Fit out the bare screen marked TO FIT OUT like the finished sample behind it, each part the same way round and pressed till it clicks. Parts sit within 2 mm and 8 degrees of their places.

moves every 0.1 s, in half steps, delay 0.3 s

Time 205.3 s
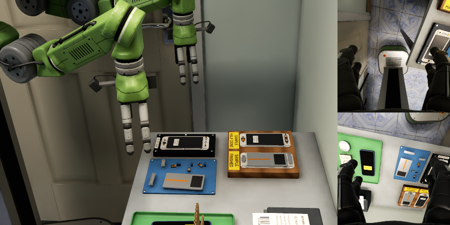C530 R473638475500600500492500600126t518426647i518574647m482574647r482426647e409603507 L504649574500600500508500400126t518574647i518426647m482426647r482574647e432602598

R499498501 L499498501
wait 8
R497500503 L497500503
R499502507t500506500i500494500m500494500r500506500 L497500506
R502506513500502500500t500512500i500489500m500489500r500511500 L496498510
R507514521500504500500t500511500i500489500m500489500r500511500 L496498518
R512522531500504500500t500509499i500490499m500490499r500510499 L496498527
R515530542499506499500t500506500i500489500m500489500r500511500 L496498533
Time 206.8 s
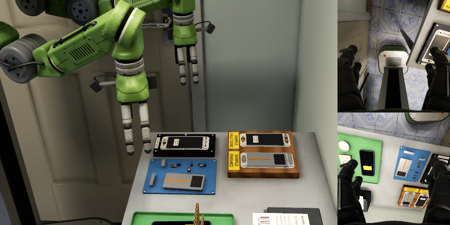C530 R473638475500600500492500600126t518428647i518572647m482572647r482428647e409603508 L504649574500600500508500400126t518574647i518426647m482426647r482574647e432602598

R518538551499508499500t500505500i500489500m500489500r500511500e499526510 L495500537
R522546558500508500500t500505500i500488500m500488500r500512500e499518510 L495500543
R524550562501510499500t500507500i500496500m500496500r500504500e502514510 L494498547
R526550565501510499500t500508500i500496500m500496500r500504500e503518508 L495498548
R526550565501510499500t500503500i500499500m500499500r500501500 L495498548
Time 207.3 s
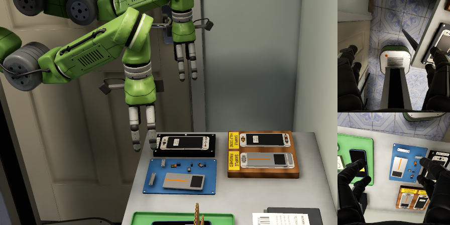C530 R478647486499600499498501600091t518444647i518552647m482552647r482448647e409610510 L504649582500600500508500400126t518574647i518426647m482426647r482574647e430603602

R523546559500508497500t500508500i500480498m500480498r500520498 L495500545
R521540551500508497500t500499500i500498500m500498500r500502500 L495498540
R516534544501506499500t500501500i500499500m500499500r500501500 L496498533
R512526534501506499500t500501499i500508500m500508500r500492500 L496498527
R507518524t500502500 L495500520
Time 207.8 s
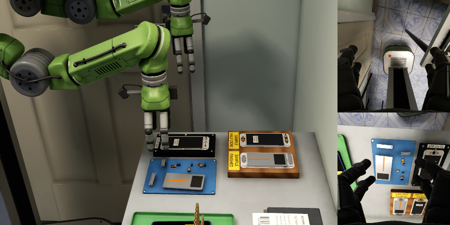C530 R484659501500600500506501600074t518452647i518543647m482543647r482457647e410615512 L503649594500600500508500400126t518574647i518426647m482426647r482574647e428603606

R504510515 L496500513
L497498506
R499500501500500500500 L499498501
hold
hold
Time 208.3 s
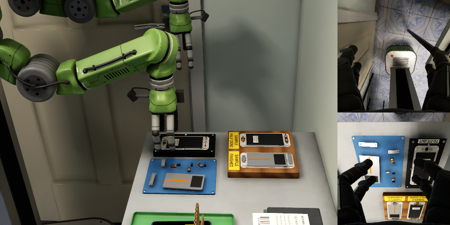C530 R488666510500600500510500599074t518454647i518544646m482544646r482456646e412619513 L502649600500600500508500400126t518574647i518426647m482426647r482574647e427603608

hold
hold
R497496500 L496498501
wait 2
L497498500
hold
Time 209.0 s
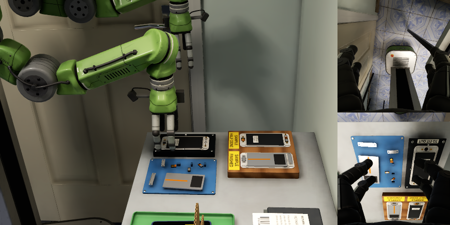C530 R488666510500600500510500599074t518454647i518545646m482545646r482455646e412619513 L502649601500600500508500400126t518574647i518426647m482426647r482574647e427603608

R497498500
R497500497t500505495i500494493m500494493r500506493
R500504492500502500500
R505510483t500506493i500495493m500495493r500505493
R511516472499504499500t500505495i500499499m500499499r500501499
R515524459497506500500t500511498i500485498m500485498r500515498
R520532447497508500500t500499501i500498498m500498498r500502498
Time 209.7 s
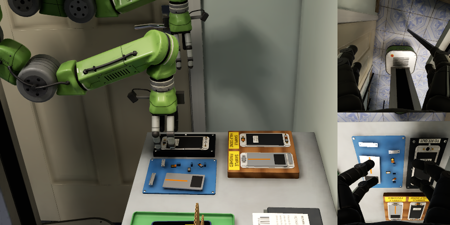C530 R488667508500600500511500599063t518459642i518539640m482539640r482461640e412619513 L502649600500600500508500400126t518574647i518426647m482426647r482574647e427603608

R525538440496508499500t500502499i500497499m500497499r500503499
R525538440496508499500t500512496i500484493m500484493r500516493
R519538452496506499500t500498498i500504499m500504499r500496499
R512538467499504499500t500494499
R505534483499502499500
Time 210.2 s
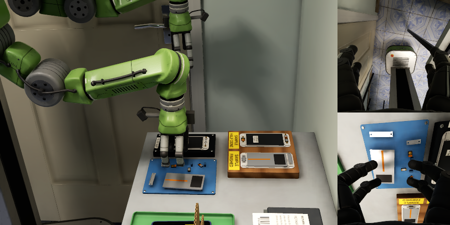C530 R495676494499600497517503598042t518470638i518528637m482528637r482472637e419621509 L502649600500600500508500400126t518574647i518426647m482426647r482574647e427603608

R500524494
R497512500
hold
hold
hold
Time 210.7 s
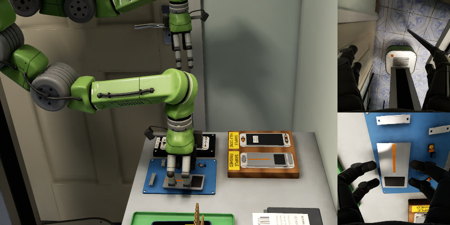C530 R497684489500600497519504598056t518464637i518536637m482536637r482464637e421623508 L502649600500600500508500400126t518574647i518426647m482426647r482574647e427603608

R500502500503500500500
R500506500504500499500
R500510500504500499500
R499514501504500499500
R499512501
R499508501
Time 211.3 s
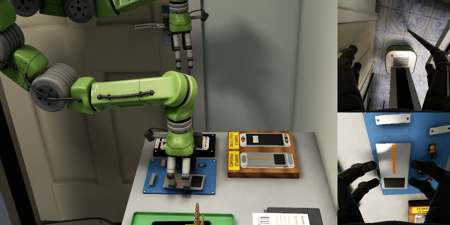C530 R497685489500600498519502598056t518464637i518536637m482536637r482464637e422624508 L502649600500600500508500400126t518574647i518426647m482426647r482574647e427603608

hold
R497500500
hold
hold
Rt500502497i500497496m500497496r500503496
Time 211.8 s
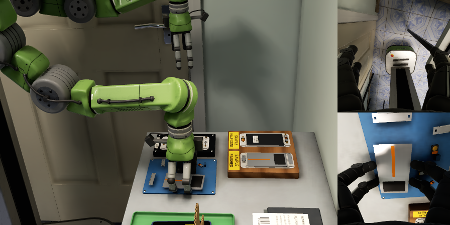C530 R497688489500600500519500598056t518464637i518536637m482536637r482464637e422624507 L502649600500600500508500400126t518574647i518426647m482426647r482574647e427603608

Rt500505495i500498498m500498498r500502498
Rt500504499i500496500m500496500r500504500
Rt500503501i500495501m500495501r500505501
R499498501i500494500m500494500
R499494501t500503500i500494499m500495499r500505499
R499488501t500503498r500504498
R499482501i500497498
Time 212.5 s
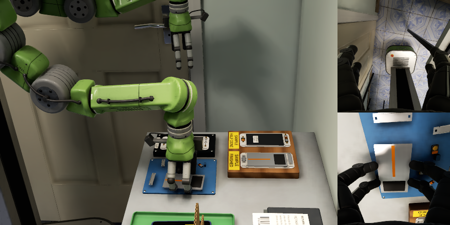C530 R497688489501600500519500598049t518467635i518532635m482532635r482468635e422624507 L502649600500600500508500400126t518574647i518426647m482426647r482574647e427603608

R499478504m500496498
R497478520t500502499
R499480541500498500500i500496499
R502488564
R504494579500496500500
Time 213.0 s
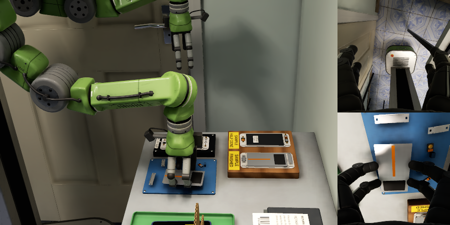C530 R497684489501600500519500598049t518468634i518532635m482532635r482468634e421624508 L502649600500600500508500400126t518574647i518426647m482426647r482574647e427603608

R504498593
R504498599501496501500
R503498595501496501500
R503498586501496499500
R502498572501496499500
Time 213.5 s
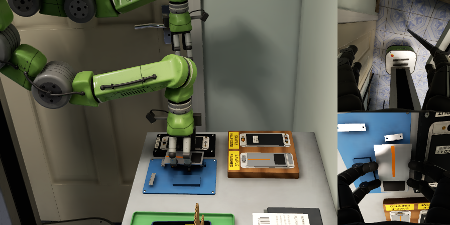C530 R498682512500600500516500599049t518467634i518532634m482532635r482468634e421624513 L502649600500600500508500400126t518574647i518426647m482426647r482574647e427603608

R502498555
R500502534
R499506518
R499504507
hold
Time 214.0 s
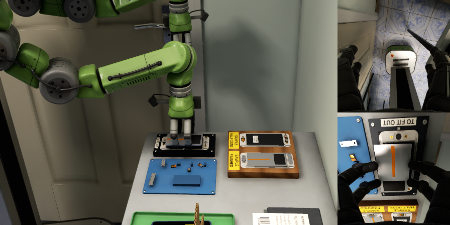C530 R499682530500600500514500599049t518467634i518532634m482532635r482468634e423624518 L502649601500600500508500400126t518574647i518426647m482426647r482574647e427603608

R497500500
hold
hold
hold
R500502500501498499500
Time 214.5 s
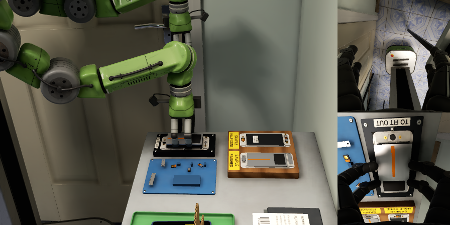C530 R499683531500600500514500599049t518467634i518532634m482532635r482468634e423624518 L502649600500600500508500400126t518574647i518426647m482426647r482574647e427603608

R500504500500496497500
R499508499
R497512500500498497500
R499512501
R499508501
hold
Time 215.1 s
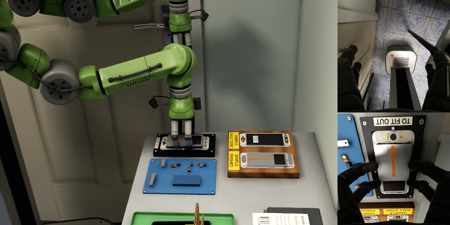C530 R499685531502600500512500599049t518467634i518532634m482532635r482468634e422625518 L502649600500600500508500400126t518574647i518426647m482426647r482574647e427603608

hold
Rt500502499i500498499m500498499r500502499
R499500499t500500501i500499500m500499500r500500501
Rt500499502i500501502m500501502r500499502
R497498500t500498502i500502503m500502503r500498503
R497496500t500498503i500502504m500503504r500498504
R497496500
R497490500i500501502m500500501r500499502
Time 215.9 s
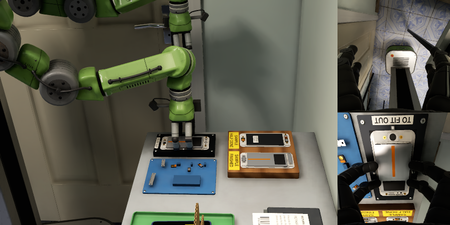C530 R500686531502600500512499599049t518467635i518532634m482532635r482467635e422625518 L502649601500600500508500400126t518574647i518426647m482426647r482574647e427603608

R497486500m500499499r500499500
R500484500t500498501i500501500m500500499
R500484500t500498500i500501499m500502499r500499499
Ri500502499r500498499
R497496500m500502500
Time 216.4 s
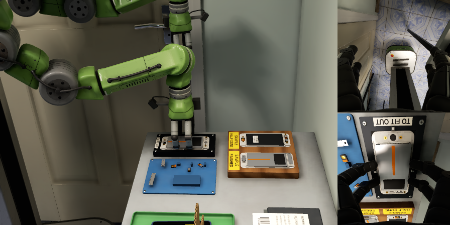C530 R499684531502600500512499599054t518465638i518535639m482534638r482465639e422625518 L502649600500600500508500400126t518574647i518426647m482426647r482574647e427603608

hold
Rm500501500
R499498499499498499500t500502497i500498496m500498496r500502496
R501498493499486499500t500509493i500492493m500492493r500508493
R501498487500472497500t500511494i500488494m500489494r500512494
R504498479501454496500i500489497m500489497r500511497e496494493
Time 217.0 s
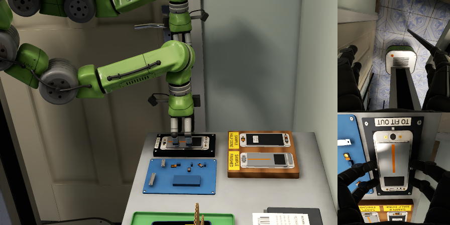C530 R499682531502600500512499599058t518463638i518537638m482536637r482463638e422624518 L502649600500600500508500400126t518574647i518426647m482426647r482574647e427603608

R504498470500440494500t500504499i500491499m500490499r500509499e493492490
R502500469501434493500t500502500i500488500m500488500r500512500e493492490 Le503500500
R501500467501434493500t500503500i500494500m500495500r500505500
R501498467503434494500t500507500i500494500m500495500r500505500
R500498466503434494500t500510500m500497500r500504500
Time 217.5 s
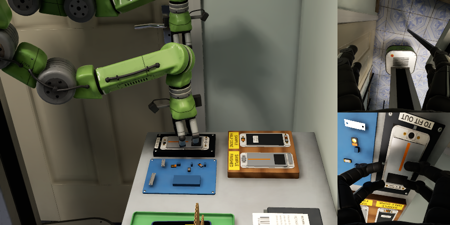C530 R501682525506600502473500596031t518475631i518522631m482521631r482478631e420623516 L502649601500600500508500400126t518574647i518426647m482426647r482574647e427603608

R500498466503432494500t500502498i500494497m500494497r500506497
R498500465504432496500t500509494i500481489m500481489r500519489
R499498463504434496500t500503500i500499500m500500501r500500501
R498498462506434497500t500506498i500494497m500494497r500506497
R497502463506436497500t500499503i500509505m500507504r500493504
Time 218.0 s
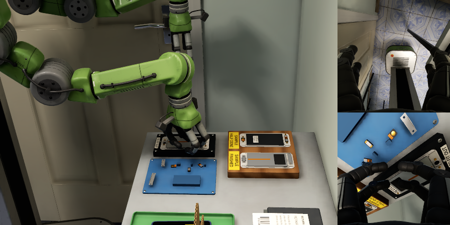C530 R501682517507599510421500562013t518483630i518512629m482512629r482488629e420622513 L502649600500600500508500400126t518574647i518426647m482426647r482574647e427603608

R497506466504444499500
R497512480501464499500
R498514493
R497510500500498500500
hold
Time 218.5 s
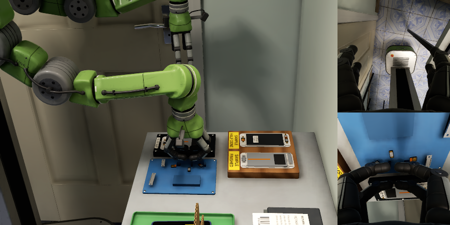C530 R501683508502599517401500514007t518487630i518511629m482511629r482489629e423620509 L502649600500600500508500400126t518574647i518426647m482426647r482574647e427603608

hold
R499504501
R499510501
R499516501
R499520501499498499500
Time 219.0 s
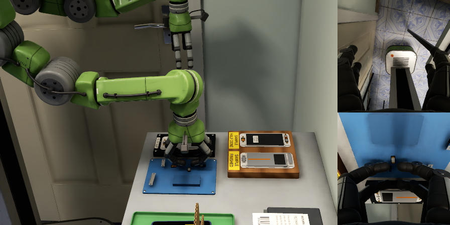C530 R501686507501598517400500507011t518486631i518513630m482513630r482486631e424620509 L502649600500600500508500400126t518574647i518426647m482426647r482574647e427603608

R497518500
R497512500
hold
hold
hold
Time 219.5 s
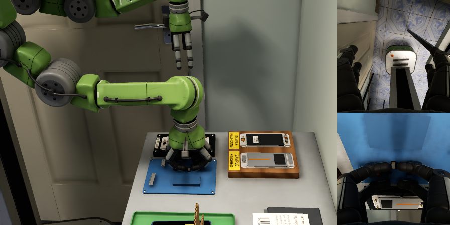C530 R501690507501599517400500507010t518487630i518513630m482513630r482486631e424621509 L502649600500600500508500400126t518574647i518426647m482426647r482574647e427603608

Rt500503501i500498501m500497500r500503500
Rt500505501i500496501m500495500r500505500
Ri500496501r500505500
Rt500504500i500495500m500495500r500505500
Rt500498500i500501500m500495500r500505500
Rt500499499i500499499m500499499r500501499
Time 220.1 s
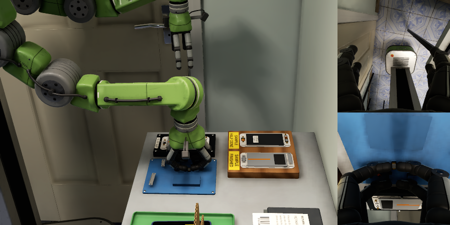C530 R501690507502599517400501507004t518491630i518511630m482510631r482490631e424621509 L502649600500600500508500400126t518574647i518426647m482426647r482574647e427603608

Rt500502499i500496498m500498498r500503498
Rt500503499i500495498m500496497r500504497
hold
R497494500i500494498
R497486500
R499480501t500503498r500504498
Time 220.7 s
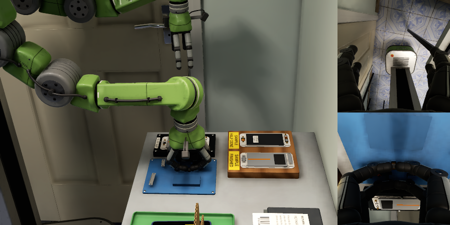C530 R501690507502599517400500507003t518491630i518510630m482507630r482494630e424621509 L502649600500600500508500400126t518574647i518426647m482426647r482574647e427603608

R499478504
R503474514500500503500i500496498r500503499
R513472527501502504500t500502499i500497498m500498499r500501499
R526478548502504510500
R533490566502504513500
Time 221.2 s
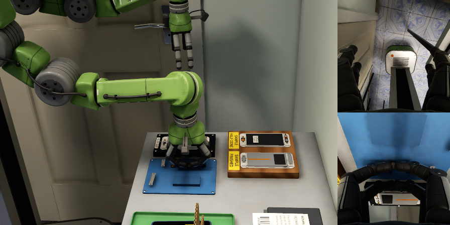C530 R501686507501599517400500507002t518491630i518509631m482506630r482494630e424620509 L502649600500600500508500400126t518574647i518426647m482426647r482574647e427603608

R541494573502504513500r500502499
R538496573502504513500
R532496562502504510500
R523498548502504507500t500503499i500496498r500503499
R513502530m500497499
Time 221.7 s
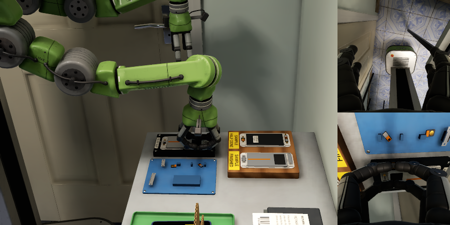C530 R511682525491598518401489510002t518491630i518509631m482506630r482493630e439615514 L502649600500600500508500400126t518574647i518426647m482426647r482574647e427603608

R506508514501502501500m500498499
Rr500502499
R499500501
hold
hold
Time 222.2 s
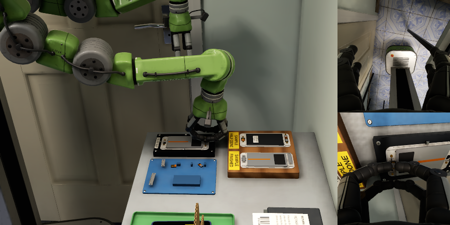C530 R514684532487597519402484512002t518491631i518509631m482506630r482494630e446612516 L502649600500600500508500400126t518574647i518426647m482426647r482574647e427603608

R500500500
R500504500500498500500
R500508500
R497510500
R497508500
R497504500
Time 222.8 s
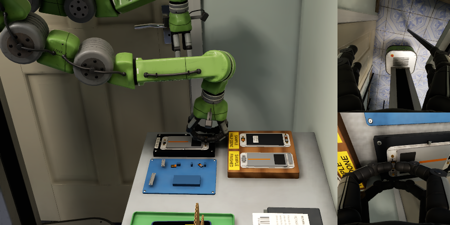C530 R515685532487597519402484512002t518491631i518509631m482506630r482494630e446612516 L502649600500600500508500400126t518574647i518426647m482426647r482574647e427603608

hold
hold
Rt500502499i500497499m500499499
Rt500501500i500499500m500499500r500501500
R499496501t500499500i500501500m500501500r500499500
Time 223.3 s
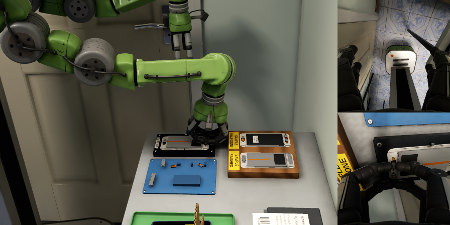C530 R515686532487597519402484512002t518491631i518510631m482506630r482494630e447612516 L502649600500600500508500400126t518574647i518426647m482426647r482574647e427603608

R497494500t500498500i500501500m500501500r500498500
R497490500t500497500i500503500m500502500r500498500
R497486500t500496500i500504500m500506500r500494500
R497488500
hold
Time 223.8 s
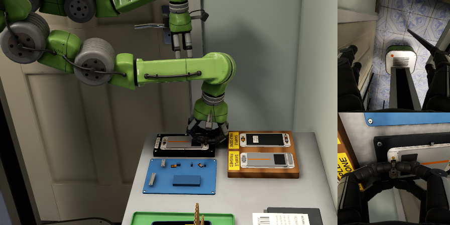C530 R515685532487597519402484512005t518489631i518511631m482508630r482492630e446612516 L502649600500600500508500400126t518574647i518426647m482426647r482574647e427603608

hold
hold
R499492499500506500500
R500488494501516499500
R500490486501536496500i500500499
R498496479501556496500
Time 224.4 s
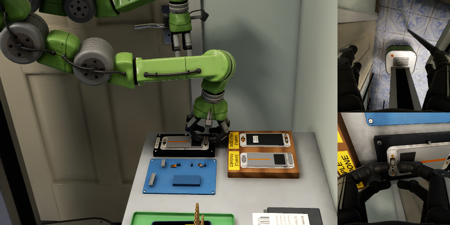C530 R515684532487597519402484512011t518487631i518514631m482513630r482487630e446612516 L502649600500600500508500400126t518574647i518426647m482426647r482574647e427603608

R497498475503566494500
R498496473501566493500
R498498473500566494500
R497498475500568494500
R495498473498568493500
